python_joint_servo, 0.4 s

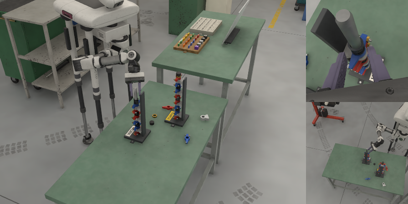R joints 84 98 -69 119 -116 90 70, 728 -259 283, 56 -43 -70, -61 -80 0, 35. Torso joints 524. Base. Camera 1991 -1237 1354, -61 54 -58, 67 74 -2
arm.servo_j([1.472, 1.702, -1.212, 2.077, -2.032, 1.568, 1.219])
arm.gripper.move(0.035)
torso.move(0.524)
base.move(0.000, 0.000, 0.000)

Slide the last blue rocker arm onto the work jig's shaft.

arm.servo_j([1.399, 1.750, -1.154, 2.076, -1.908, 1.649, 1.253])
arm.gripper.move(0.092)
